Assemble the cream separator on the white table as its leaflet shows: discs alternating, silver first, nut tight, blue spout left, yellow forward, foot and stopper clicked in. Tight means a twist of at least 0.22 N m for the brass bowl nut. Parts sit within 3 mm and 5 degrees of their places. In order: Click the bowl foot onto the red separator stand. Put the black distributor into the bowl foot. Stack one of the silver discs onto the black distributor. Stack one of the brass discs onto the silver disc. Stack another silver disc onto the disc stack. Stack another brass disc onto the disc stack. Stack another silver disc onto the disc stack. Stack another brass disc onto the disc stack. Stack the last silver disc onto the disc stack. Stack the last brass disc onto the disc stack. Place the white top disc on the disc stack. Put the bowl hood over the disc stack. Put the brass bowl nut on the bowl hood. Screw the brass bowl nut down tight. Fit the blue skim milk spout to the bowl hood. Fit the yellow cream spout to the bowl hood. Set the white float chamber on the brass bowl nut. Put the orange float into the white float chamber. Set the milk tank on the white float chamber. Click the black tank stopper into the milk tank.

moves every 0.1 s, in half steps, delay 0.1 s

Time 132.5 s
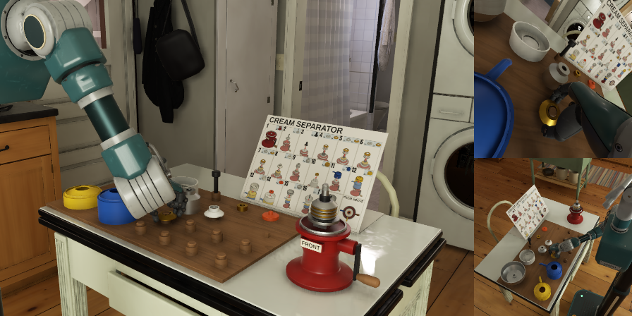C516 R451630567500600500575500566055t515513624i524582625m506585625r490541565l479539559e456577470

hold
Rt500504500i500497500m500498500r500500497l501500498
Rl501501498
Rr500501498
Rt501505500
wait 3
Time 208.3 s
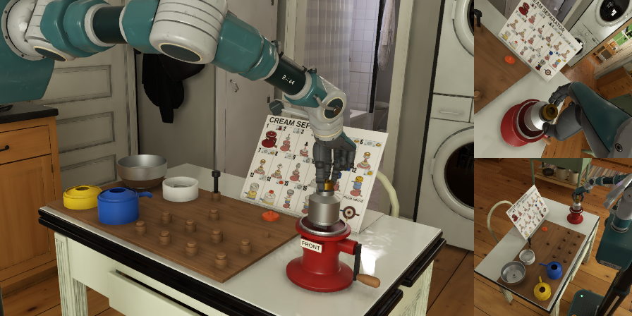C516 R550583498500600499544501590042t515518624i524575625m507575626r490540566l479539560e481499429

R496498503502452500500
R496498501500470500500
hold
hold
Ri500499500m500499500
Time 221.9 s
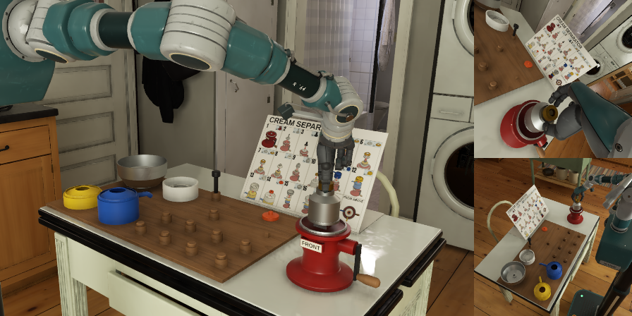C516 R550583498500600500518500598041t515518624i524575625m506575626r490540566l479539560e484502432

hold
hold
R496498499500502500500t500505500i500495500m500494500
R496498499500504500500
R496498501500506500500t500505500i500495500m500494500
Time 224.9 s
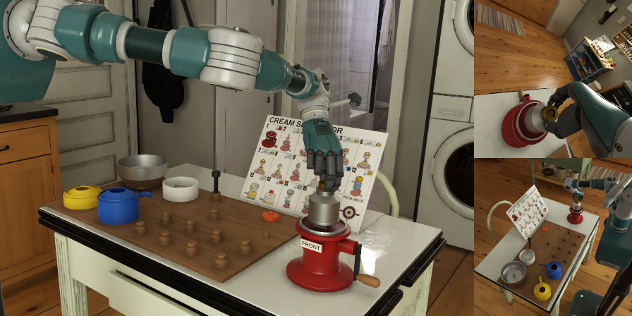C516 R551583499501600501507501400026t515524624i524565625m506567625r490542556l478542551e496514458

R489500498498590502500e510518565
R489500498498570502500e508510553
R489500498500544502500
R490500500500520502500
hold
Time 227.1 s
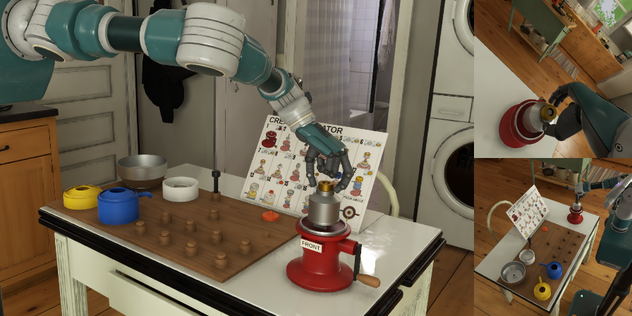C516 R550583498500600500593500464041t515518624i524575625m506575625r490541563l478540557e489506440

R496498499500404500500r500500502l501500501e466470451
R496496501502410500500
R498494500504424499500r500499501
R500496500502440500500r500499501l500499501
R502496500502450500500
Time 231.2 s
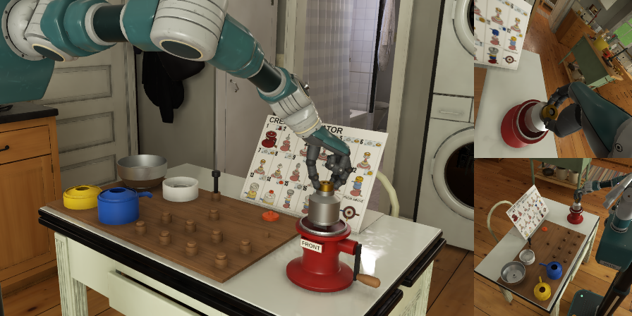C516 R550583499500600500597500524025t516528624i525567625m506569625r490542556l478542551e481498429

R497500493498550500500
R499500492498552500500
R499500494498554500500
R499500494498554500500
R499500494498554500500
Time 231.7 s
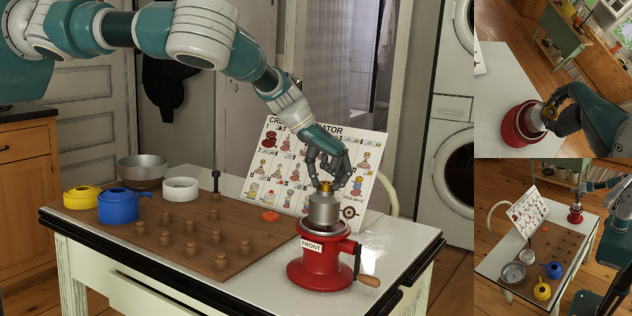C516 R550583499500600501597500476025t516527624i525567625m505568625r490542556l478542551e486502435

R499500494498554502500
R497500494498554502500m500488496
R497500494498556500500
R497500493498556500500
R497500493498554502500
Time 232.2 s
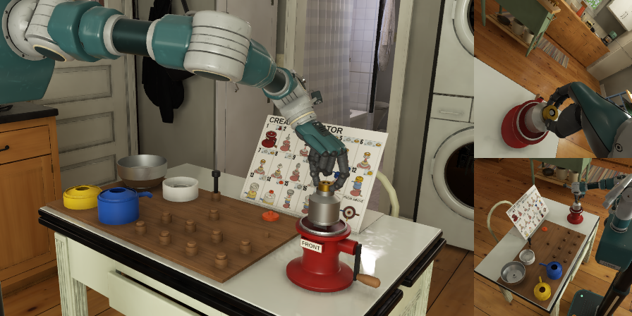C516 R551583499501600501577500437024t512527624i525565624m506568625r490542556l478542551e491508444

R497500494498554502500t508527491i497491497m500487495e519516545
R495498495498556502500
R495498495498556502500t513527491
R493498495498554502500
R493498495500540502500t517527491
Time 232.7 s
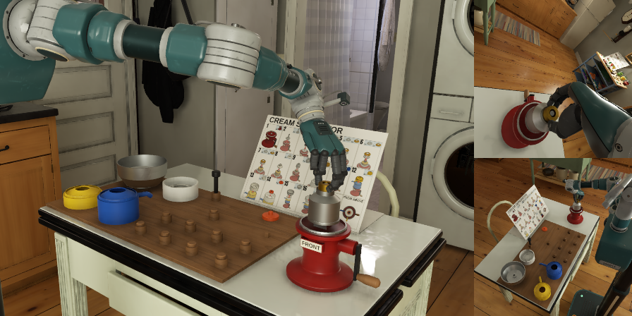C516 R551583499501600500533500406024t506527623i524565624m507568625r490542556l478542551e495513455

hold
Rt517527491i497489497m499490496
Rt518528490
hold
Rt519528490
hold
Rt520528489i498488496
Rt516526491i498489497m500491497
Rt509512498i499495499m500496499
Rt500499500i499500500m500501500
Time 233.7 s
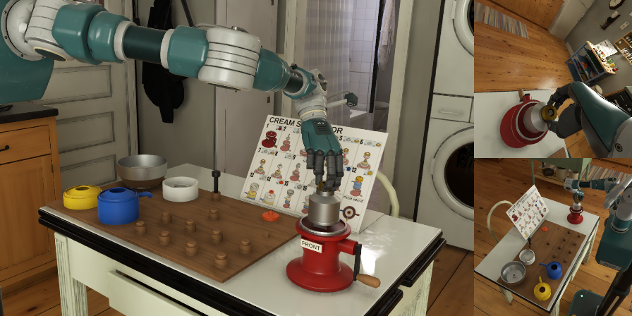C516 R551583499501600500522500402023t507528623i524566625m506566624r490542556l478542551e496514458

Rt500499500i500501500
Rt501499500i500502500m500502500
R496496501t502499500i500503500m500503500
Rt503498500i500505500m500504500
R494480503t507490500i500510500m500510500r500500503l500498504
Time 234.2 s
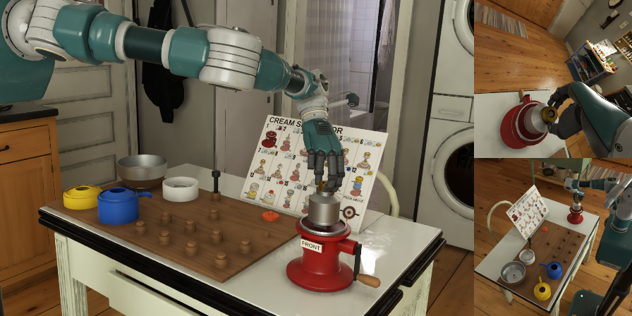C516 R551583498501600500521500402029t505524623i524568625m506568625r490542556l478542551e496514458

R491456504500498502500t509484501i500515501m500514501r500499504l500499503
R468450516500490500500t507482501i500518501m500518501r500498507l501498506
R439460532500482500500t504483500i500519500m500518500r500499504l501499504
R417478546500476500500t501484500i500518500m501518500r500500504l500500503
R408496554498470500500t500484499i500516499m501518500r500500502l500500502
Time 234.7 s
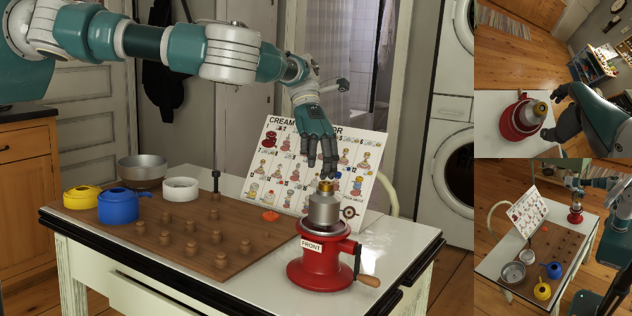C516 R545574502501600500528500404069t514504624i524589626m506588626r490541562l479539556e496511455

R405508557498468502500t500488499r500500502e503498507
R403516557500468502500r500500502
R403518557500468502500l501500501
R403522555500470502500r500499501
R404524555500470500500i500502499
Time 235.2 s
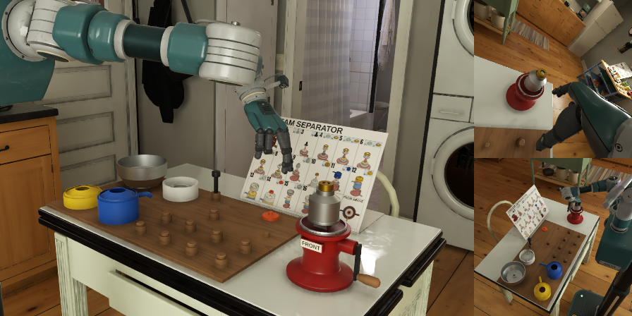C516 R519576517500600500555500416096t515488623i524604625m507606626r490541565l478539559e496512457

R404526555500468500500l500500501
R406528554498468502500
R406530554500470502500
R406530552500470500500e502532565
R406530552500470500500e500524575
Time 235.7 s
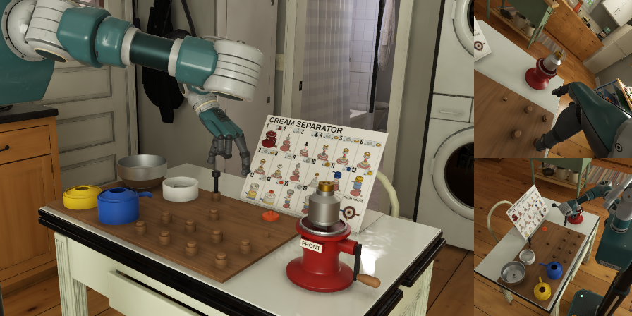C516 R494583532500600500577500436096t515488623i524602626m507606626r490540566l479539560e498521471

R406530554500470500500e497522582
R406532554500470500500e492520589
R404534555500470502500e485524590
R406532554500470502500e477526592
R406534552500470500500e470528591
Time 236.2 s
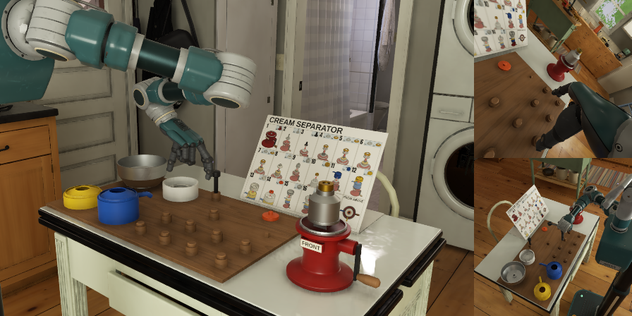C516 R468592547500600500592500461096t515488623i524602626m507606626r490540566l479539560e496528495

R408534552500468500500e463532586
R408536552500468502500e456534580
R408534552500470502500e448532579
R408534552500470500500e443530576
R408536552500470500500e438528573
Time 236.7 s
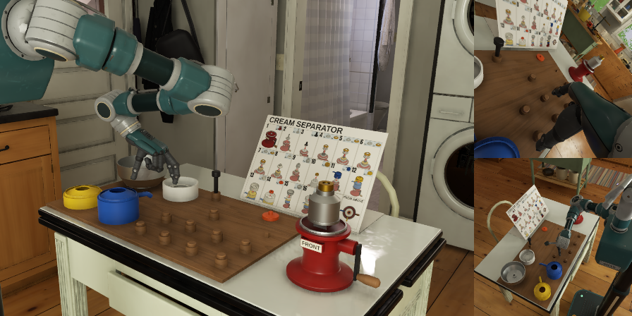C516 R446601559500600500599500486096t515488623i524602626m507606626r490540566l479539560e484537520

R410536552502472502500e437524565
R414534549502472502500e438520559
R426530540500476500500e446516547
R441524532500480500500e456512535
R459516522500486502500
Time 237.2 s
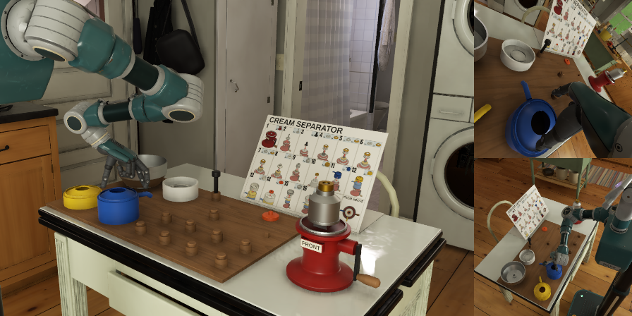C516 R420611574500600500599500515096t515488623i524602626m507606626r490540566l479539560e467544537

R476508513502492500500
R487504507502496500500
hold
hold
hold
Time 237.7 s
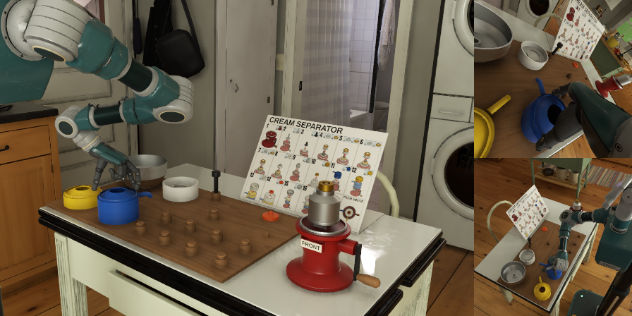C516 R414614578500600500597500523096t515488623i524602626m507606626r490540566l479539560e462545541

hold
hold
hold
R500500498
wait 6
Ri500505498
Rt500496498i500510496m499503498r500500503
Rt498488494i499516493m499510494r499502517l501499509
Rt500481489i498522487m498514491r497532545l498511534
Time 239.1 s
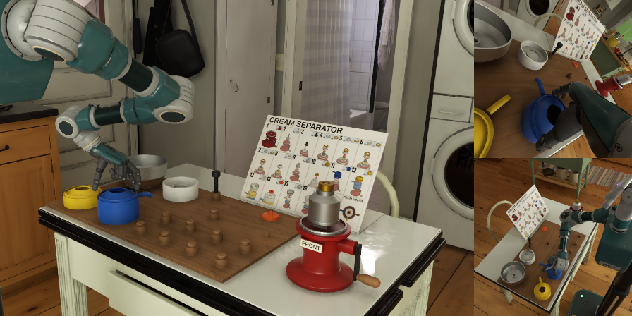C516 R414614578500600500597500523096t515488623i524602626m507606626r490540566l479539560e463545540

Rt500481486i498521485m498520485r494573542l494549544
Rt500488490i498514488r499581522l490583516
Rt501495494i499508492m499510492l491573492
Rt501498497l497538481
Rr501512493l500510490
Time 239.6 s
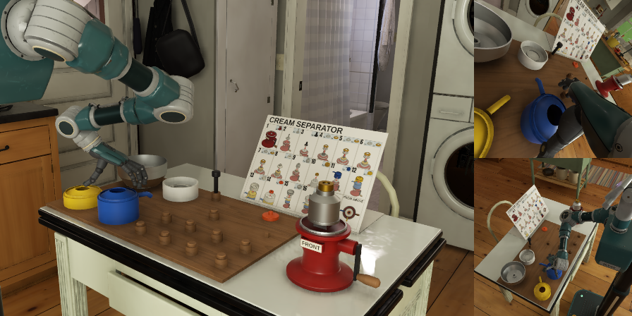C516 R414614578500600500597500523096t514465608i521628609m504629609r487619611l470613596e463545540

R498506498t500499499l501504495
R497522496l500503497
R497534496l500501499
R497536496l500501499
R498530498
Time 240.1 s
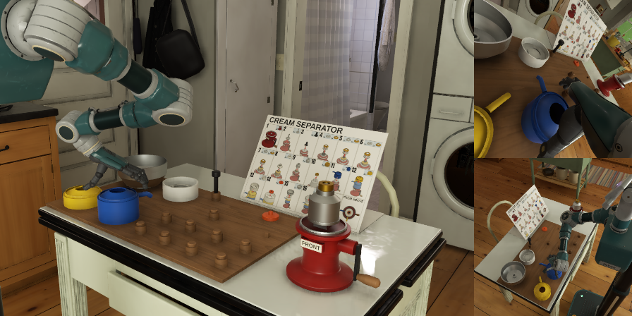C516 R414617577500600500597500523096t515464606i521630607m504630608r488630604l469624584e462547540

R498524498e494504501
R498516500
R498508500
hold
hold
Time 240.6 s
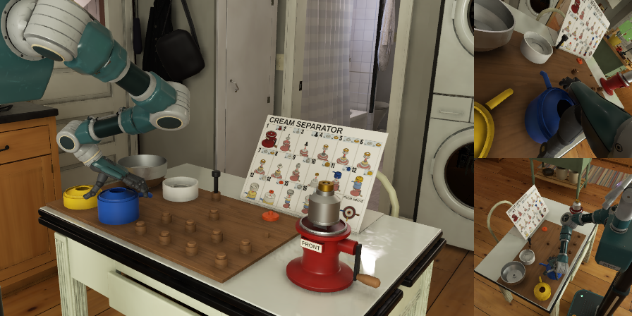C516 R414624577500600500597500523096t515464606i521630607m504630608r488630604l469625583e460549539

Rt497501501i502497503m500498503r498497504
Rt490510508i502496504m500496505r498496505
Rt491518512i502494505m500492505r498489506
Rt492516510i501488506m499489505r499488506
Rt493519509i500488506m499489505r499488506
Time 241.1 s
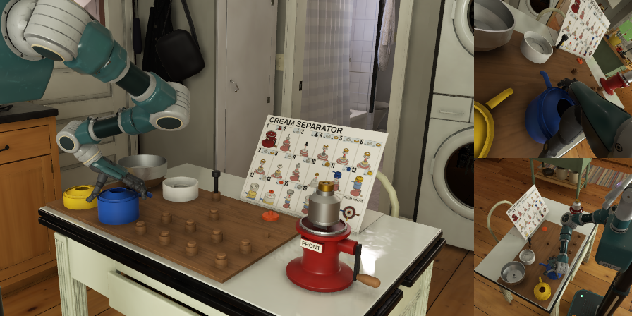C516 R414624577500600500597500523096t506475615i523625612m504624613r486623610l469625583e460549539

Rt494518506i500488505m500491504r500488505
Rt493518505i499490504m500490504r500488504
Rt492518503i499488504m500489503r500488504
Rt494514503i499488504r500488504
R498502498t495512501i499488503r501488504
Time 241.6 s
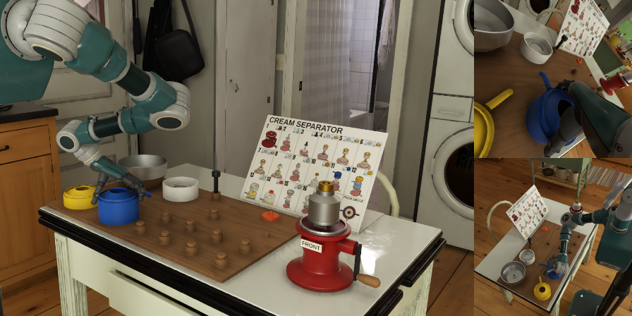C516 R414623577500600500597500523096t497485619i523612617m503616617r485614614l469625583e460549539

Rt497510501i499489503
Rt497511502
R496500499
R499490496
R507478493498496502500
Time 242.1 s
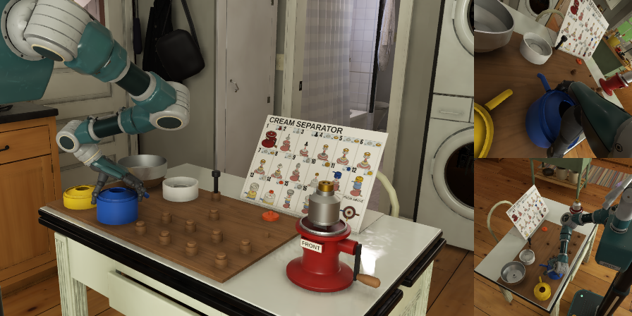C516 R414623577501600500597499523096t493484616i523607619m503612618r485611616l469625583e460549540

R527464483500490502500
R547456469500484502500
R566450459500480500500e578444461
R575448453500476500500e584428451
R576448451500474500500e585426435
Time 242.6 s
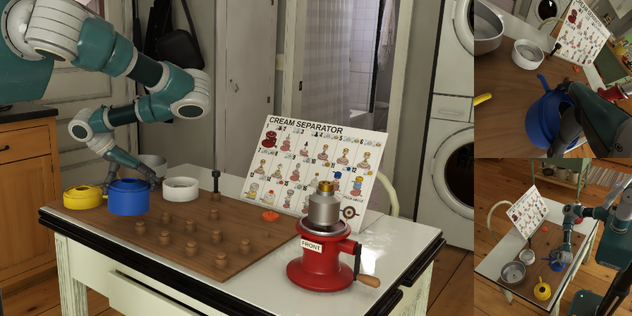C516 R427612570500600500593500536096t493483616i523606619m503612619r485610616l469625583e473540533

R578448449500472500500e580424420
R578448449500472500500e574420407
R580448450500474500500e567418390
R580450448500474500500e555432361
R578450449500474500500e541454327
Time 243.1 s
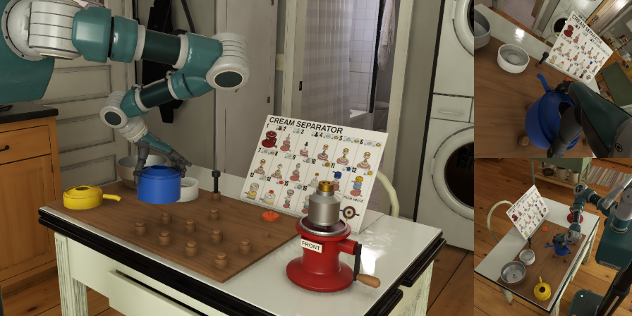C516 R449599556499600500581500558096t493483616i523606619m503612619r485610616l469625583e495519510

R579452446500474498500e521462309
R581452446500474498500e495464303
R581452446500472500500
R582452448502472500500
R582454448502472500500
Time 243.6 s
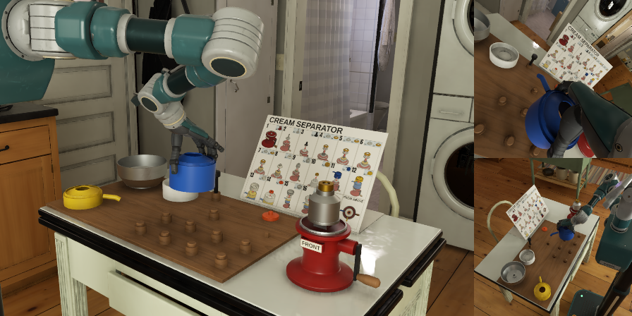C516 R472586542499600500563500577096t493483616i523606619m503612619r485610616l469625583e498507460

R581456446500474500500
R581456446502472500500
R583458446502472500500
R583458446502472500500
R583460446500472500500e460500459
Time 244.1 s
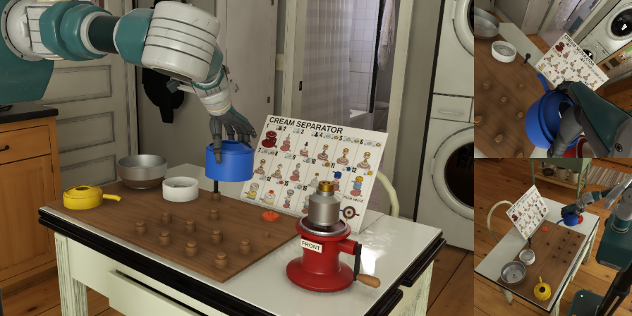C516 R495574527499600501541500591096t493483616i523606619m503612619r485610616l469625583e479506426

R584462448500470498500e472506473
R584464448502470498500e485508487
R583468446502470500500e498506498
R583472446500470500500e507506507
R584476448502468498500
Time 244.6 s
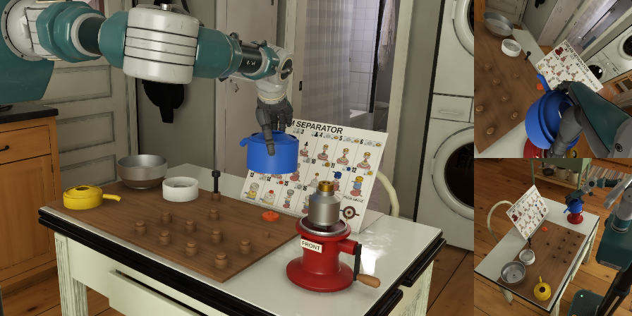C516 R520565512499600501515499599096t493483616i523606619m503612619r485610616l469625583e473507420

R585484445502468498500
R583498446500470498500
R578516451500472498500
R556540465500480498500
R534560477500488498500
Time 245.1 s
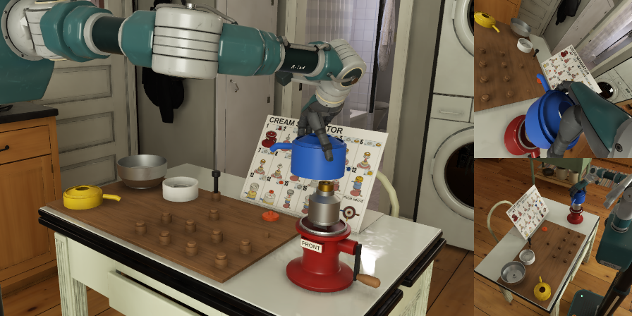C516 R541565499499600502490498599096t493483616i523606619m503612619r485610616l469625583e481506428

R512568490
R501566496
R498560498
R496552499
R496538499i499493502r501492502
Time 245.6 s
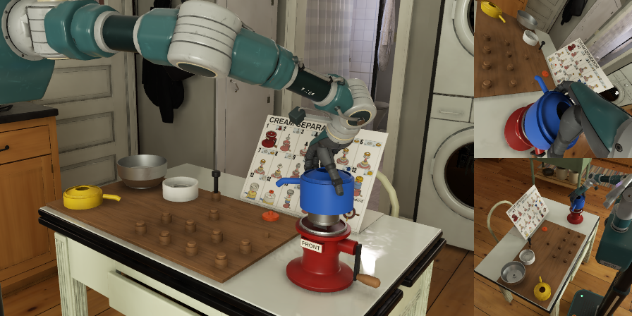C516 R546584497499600502484498599096t493483616i523606619m503611618r485610616l469625583e486505436

R496522501i499492502r501491502
Rm500496501r501490502
Rm500494501
R496496499t500513504i499494501m500493501r501491502
Rr501492502
hold
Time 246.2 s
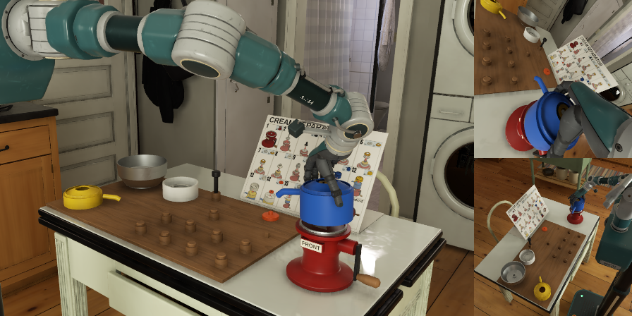C516 R546589497499600502484498599096t493482615i523604620m503610619r485608617l469625583e488505438

hold
hold
R494496501
R492494501
hold
hold
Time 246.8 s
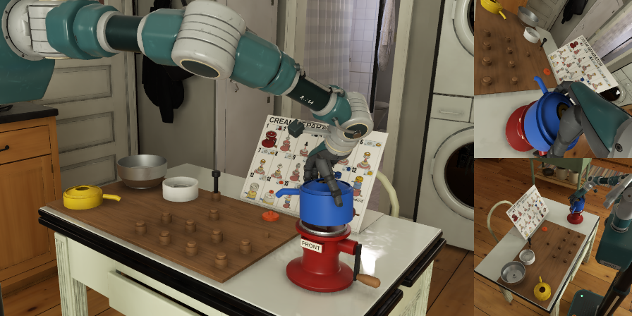C516 R546589497499600502484498599096t493482615i523604620m503609619r485608617l469625583e488505438

hold
R498498500502502502500
R499500504507506503500
R497500507507506505500
R497502505507506505500
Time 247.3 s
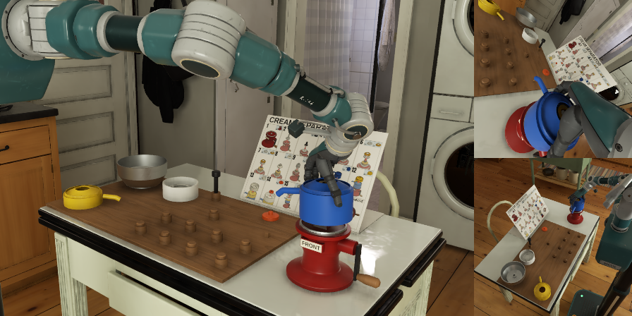C516 R546589497498600504486496599096t493482615i523604620m503609619r485608617l469625583e488505438

R496512503
R496522501
R496524501
R496518501
R496508501
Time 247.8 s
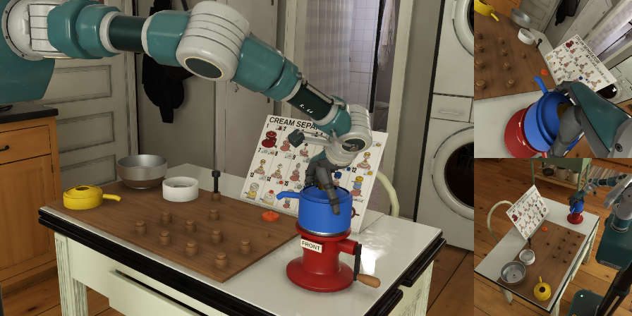C516 R546593498496600507489492599096t493482615i523604620m503609619r485608617l469625583e490506441

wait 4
Rt500507502i499497500m500497500r500496501
Rt499500500i500500501m500500501r500500501
Rt499499499i500501499m500501499r500501500
Rt499498499i500502499m500502499r500502500
Rt503497499i500502498m500502498r500502499
R496492499t500497499i500503498m500503498r500503499
